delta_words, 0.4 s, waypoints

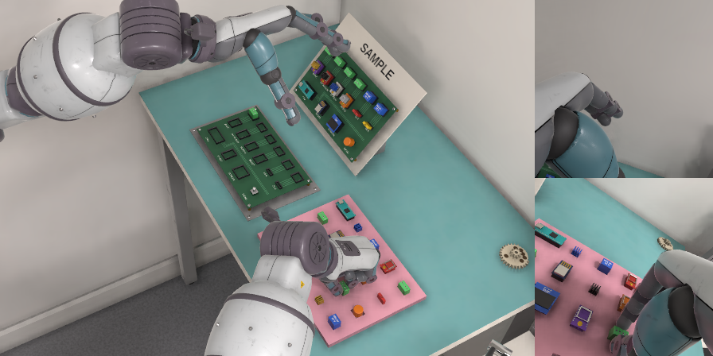R 145 1135 689, 1 100 0, 91 -1 40, 0, tips 22 43 153, 24 72 155, 9 55 88. L 71 722 791, 70 66 -26, -51 21 -84, 119, tips 21 14 152, 30 -130 154, 6 -130 154. Base. Camera 1988, 0 77 64, 100 0 0

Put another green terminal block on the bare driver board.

R left 1 up 12 tipaway 0 open 1t500503499i501496499m500500500 L right 0t500500500i500500500m500500500 B500500500
